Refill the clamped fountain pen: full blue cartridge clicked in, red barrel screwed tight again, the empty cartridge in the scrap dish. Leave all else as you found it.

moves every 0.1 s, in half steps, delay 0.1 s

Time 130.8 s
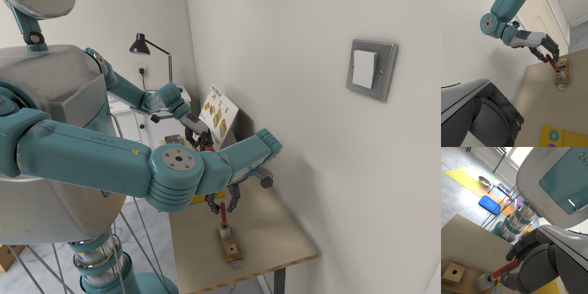C528 R496624394493600500400493500020t515530624i524564625m507564625e479562347 L479607447507600497412508546000t521456580i517452624m506456574e413581517

hold
hold
Rt500501500
R499502502500502500500t500505500i500496500m500496500
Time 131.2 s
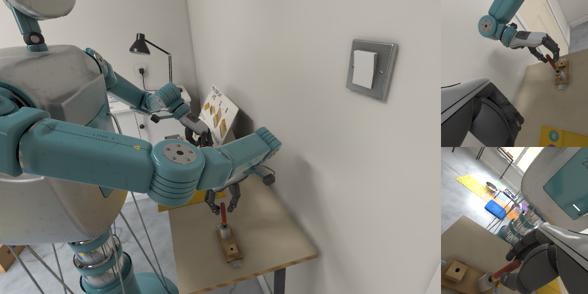C528 R496624394493600500400493497020t515530624i524564625m507564625e479561349 L479606447507600496412508546000t521456580i517452624m506456574e414581517

R499502502500504500500
R500500500500506500500m500496500
R500500500500508500500t500504500i500496500m500495500
R498500499500518500500i500496500
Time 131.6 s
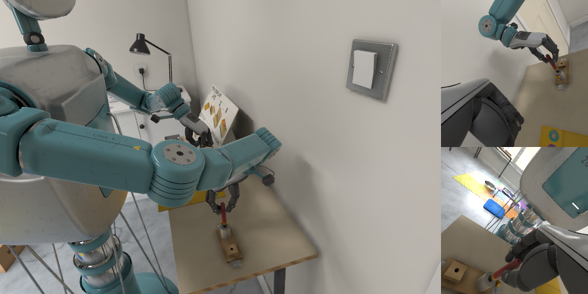C528 R496624394493600500400493499012t515534624i524561625m507560625e479562348 L479607447507600496412508546000t521456580i517452624m506456574e413581517

R499500497500546500500t500501500m500495500
R499502497500576500500t500499500i500496500m500495500
R499502496501594498500t500501500i499500500m499500500e482520394
R499500496501600498500t501509497i499498499m499497498
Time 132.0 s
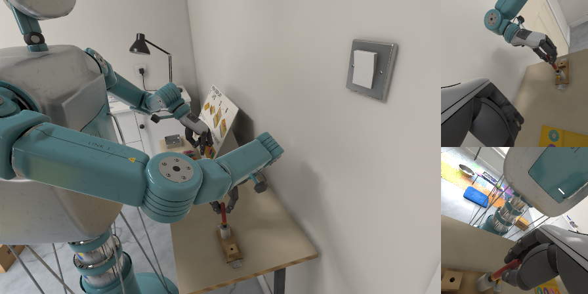C528 R496624394494600502405493532008t515534625i524557625m507556626e478564338 L479607447507600496412508546000t521456580i517452624m506456574e413581517

R499500496502602501500t502518494i498495498m499494496
R499502497502602501500t503522492i498492497m499490495
R498500499501602498500t503520493
R496500499501602498500i498492497m500489495
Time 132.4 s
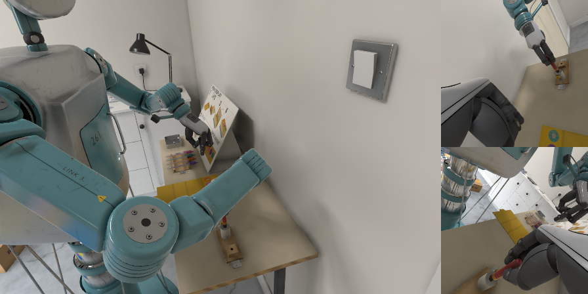C528 R496624393497600505453494588004t514537624i523556625m506557625e470568315 L479607447507600496412508546000t521456580i517452624m506456574e413581517

R496500501502598501500t504511496i499495498m500492496e453516441
R497502503502594501500t505513496i499493498m500491496e444546467
R497502503502594501500t506515494i499493497m499489494
R497500501503596499500t508519493e444566510
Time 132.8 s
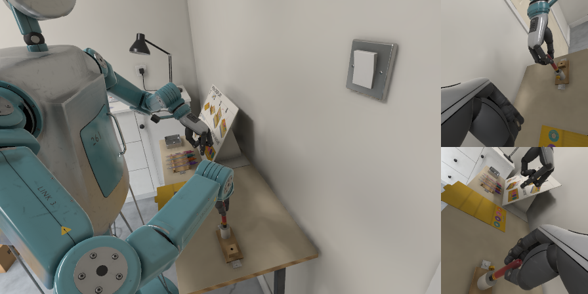C528 R496624393502600506515494599004t512538623i523556625m506557625e459573303 L479607447507600496412508546000t521456580i517452624m506456574e413581517

R497500501501600498500m499488494
R499500502501602498500
R502500501501574498500t510517494m500486493
R502498501500534500500
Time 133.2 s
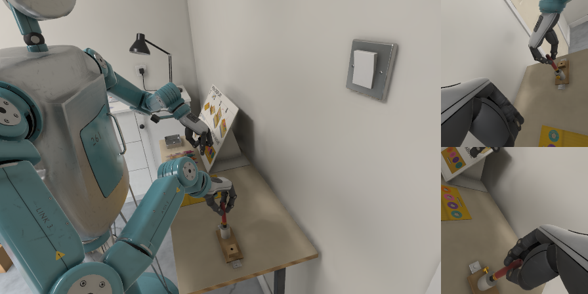C528 R495624394506600504576492565001t509539623i524553623m506558626e448588309 L479607447507600496412508546000t521456580i517452624m506456574e414581517

Rt512516494
Rt513516494m498488494
Rm498487493
hold
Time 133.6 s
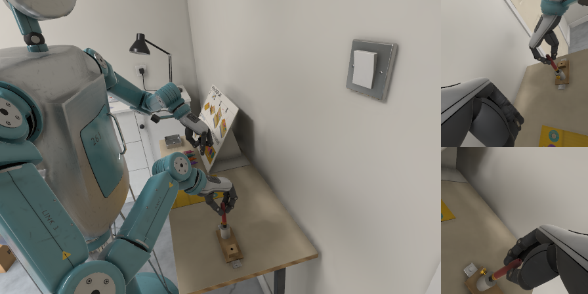C528 R495624394508600503589492545001t509539623i524554624m508557626e446591313 L479607447507600496412508546000t521456580i517452624m506456574e414581517

Rt508511497i498497499m500491496 L497504508
Rt500503499i500499500m500498499 L491514526502496501500
R502492501t497500500i500501500m500501500 L482524551504490501500
R500472500500498500500t498499500m500501500 L475534572506486502500e437456546
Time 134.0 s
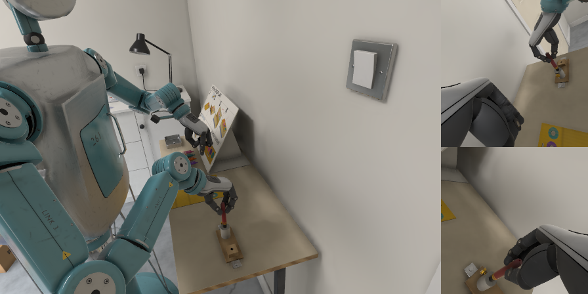C528 R495624394507600503589492545003t511538624i524554624m507558626e446591313 L478608449506600497411507545000t521456580i517452624m506456574e411580518

R501450498500494500500t499499499i500502499m500501499 L471540583506486500500e431440550
R498438493500492500500t500499499i500502499m500502499 L469542587506486500500
R497440478499492502500t502493500i500508501m500507500 L467544588506484502500
R497448448499488502500t503490501i500511502m500509500 L467542588506484502500
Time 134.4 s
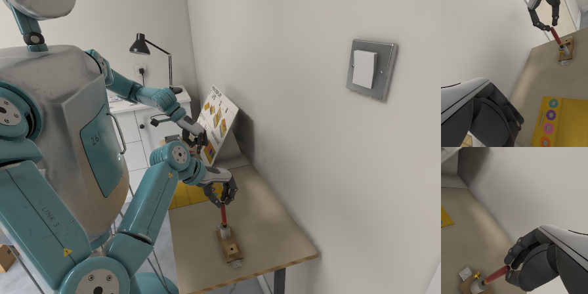C528 R495615393508600504587492548006t509536623i524556623m507560625e450588312 L472616467506600502407505536000t521456580i517452624m506456574e397569529

R494460421500486500500t504491501 L466538590506484500500
R492466408500484500500t504494501i499506501 L464534591506484500500
R493468406499484502500 L460532590508484501500
R493470411499486502500e459412405 L457528591508482501500
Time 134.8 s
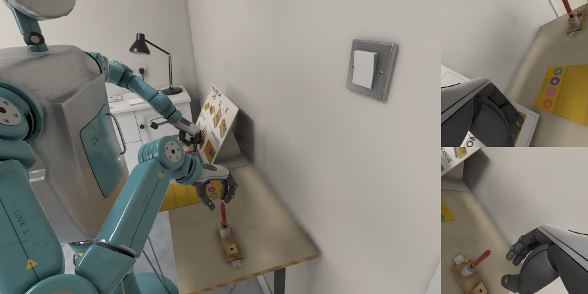C528 R494605378507600504582492557026t513527624i524566625m507568625e447578296 L465624487505600507403503525000t521456580i517452624m506456574e389550535

R493474417500488500500 L456522588506482502500
R496478435500490500500 L454516588506484502500
R497486454500492500500 L451512591508482503500
R499494478 L450508593508482501500
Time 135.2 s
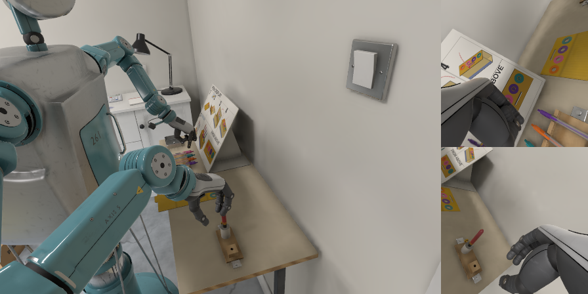C528 R492600362507600505577492564028t515525625i524568625m507568625e437560278 L457629504503599512401501514000t521456580i517452624m506456574e395528538

L449506590506482500500
L450506588506482502500
L453510585506482502500
R500500500 L459520573506488502500
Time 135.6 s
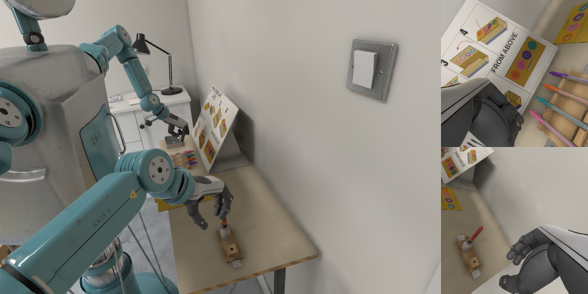C528 R492598358506600505575492566028t515525625i524568625m507569625e435556276 L445631527500599517400500500000t521456580i517452624m506456574e394519537

L470530560504492501500
L482536545
L489532530
L495518515
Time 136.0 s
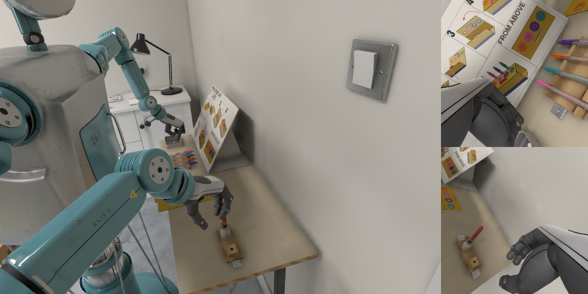C528 R492598358506600505575492566028t515525625i524568625m507569625e435556276 L438637540498598519400499493000t521456580i517452624m506456574e392522537

hold
hold
hold
hold
hold
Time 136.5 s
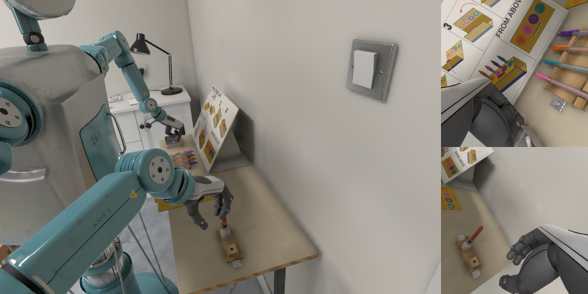C528 R492598358506600505575492566028t515525625i524568625m507569625e435556276 L438639542498598520400499493000t521456580i517452624m506456574e391524537

L503498499
hold
hold
L490510503501500498500
L483518507
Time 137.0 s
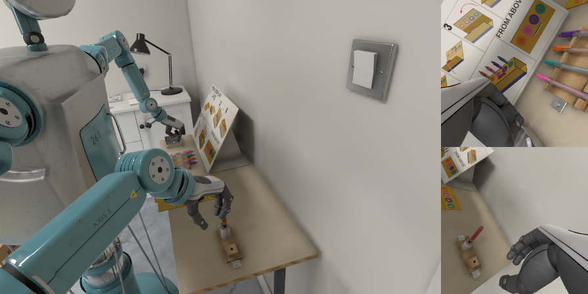C528 R492598358506600505575492566028t515525625i524568625m507569625e435556276 L438639542498598520400499493000t521456580i517452624m506456574e391524537

L480516508
L480508508
L481502506
L480500508
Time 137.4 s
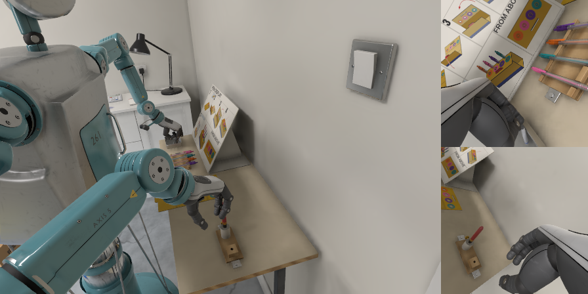C528 R492598358506600505575492566028t515525625i524568625m507569625e435556276 L434642543499598520400500493000t521456580i517452624m506456574e390526538

L480502508
L480502508
L483504507
L483506507
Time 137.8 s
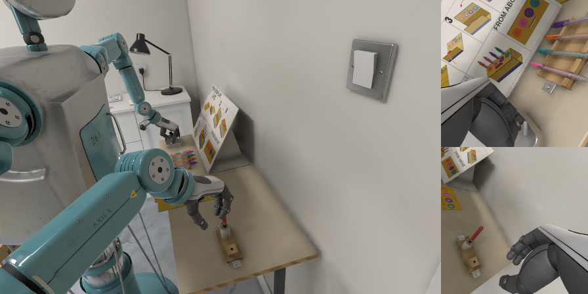C528 R492598358506600505575492566028t515525625i524568625m507569625e435556276 L430642545499598520400500493000t521456580i517452624m506456574e390525538

L483502505
L485492505
L492468504
L503446499
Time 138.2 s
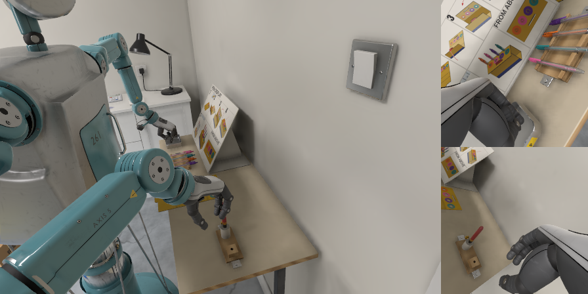C528 R492598358506600505575492566028t515525625i524568625m507569625e435556276 L427642546499598520400500493000t521456580i517452624m506456574e390525537

L517428493
L525424490
L525432490
L522448493e514450484
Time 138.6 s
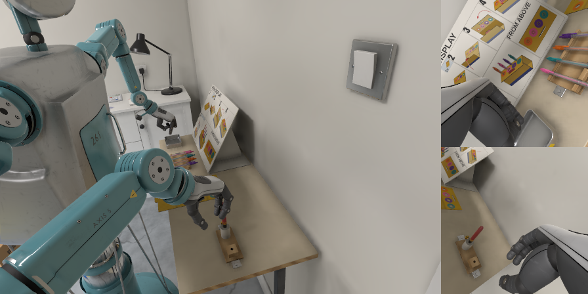C528 R492598358506600505575492566028t515525625i524568625m507569625e435556276 L429628545499598520400500493000t521456580i517452624m506456574e392511535

L512472496
hold
L500500500
hold
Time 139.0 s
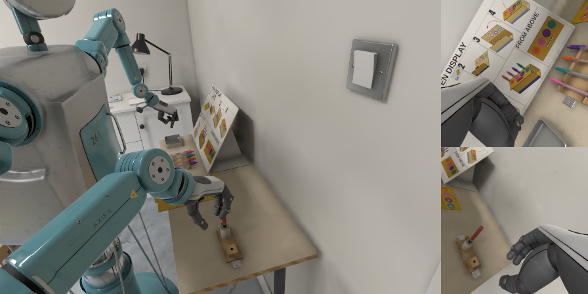C528 R492598358506600505575492566028t515525625i524568625m507569625e435556276 L432621544499598520400500493000t521456580i517452624m506456574e394504533

hold
L500500500
hold
hold
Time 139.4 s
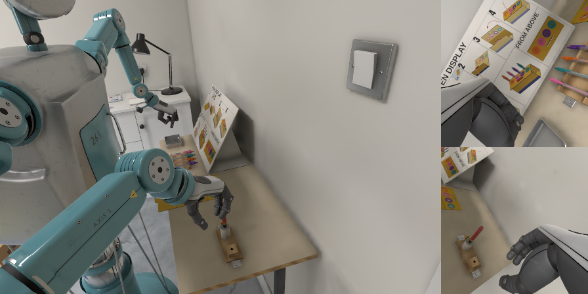C528 R492598358506600505575492566028t515525625i524568625m507569625e435556276 L432621544499598520400500493000t521456580i517452624m506456574e394504533

hold
hold
hold
hold
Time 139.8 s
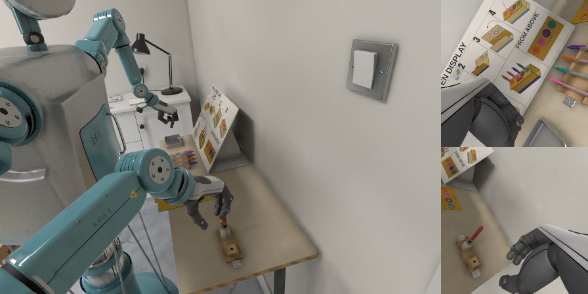C528 R492598358506600505575492566028t515525625i524568625m507569625e435556276 L432621544499598520400500493000t521456580i517452624m506456574e394504533

done
